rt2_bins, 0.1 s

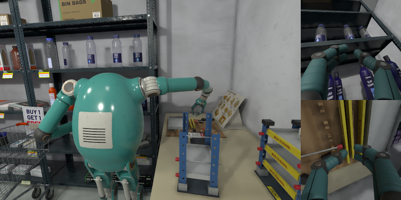R 499 -532 109, 12 38 -92, -4 92 38, 12, tips 0 -15 145, 12 14 147, -12 14 146. L 289 249 320, 50 -26 83, -5 -96 -27, 12, tips 0 15 145, 12 -14 147, -12 -14 146. Base. Camera -917 -416 539, 96 18 -21, 18 -98 -3

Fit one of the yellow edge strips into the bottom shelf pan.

0 130 130 118 127 128 129 230 128 128 128 128 128 128 128 128 128 128 128 128 128 128 128 230 128 128 128 128 128 128 128 128 128 128 128 128
